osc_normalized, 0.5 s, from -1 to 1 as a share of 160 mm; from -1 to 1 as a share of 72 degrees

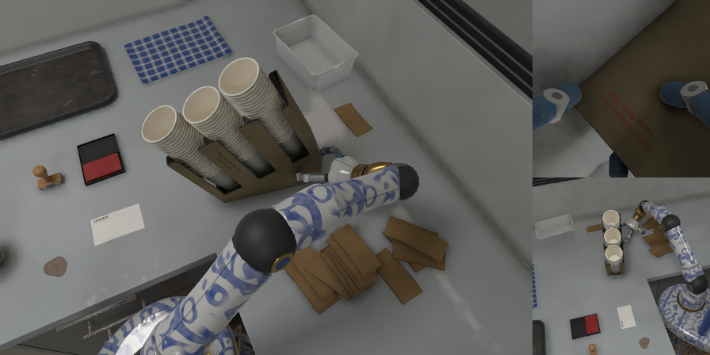R 601 -136 58, 27 72 -64, 24 60 76, 76, tips 0 -45 147, 39 22 147, -43 22 147. Base. Camera 114 -208 831, 48 20 -86, 35 -94 -3

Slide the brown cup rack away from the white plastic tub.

[-0.028, 0.066, 0.002, 0.000, 0.000, 0.000, 0.15, 0.000, 0.000, 0.000, 0.000, 0.000, 0.000, 0.030, 0.007, -0.008, 0.000, 0.000, 0.000]
